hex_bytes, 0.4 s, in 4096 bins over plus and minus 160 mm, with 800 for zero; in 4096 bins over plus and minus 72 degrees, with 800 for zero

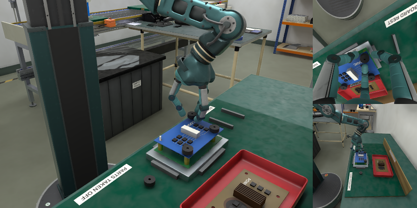R 99 342 618, 1 100 0, 99 -1 -17, 36, tips 0 -26 152, 23 13 152, -23 13 153. Base. Camera 428, 0 46 89, 100 0 0

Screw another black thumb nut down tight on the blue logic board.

8088098027FB8072B2C18800800800800800800800800800800800800
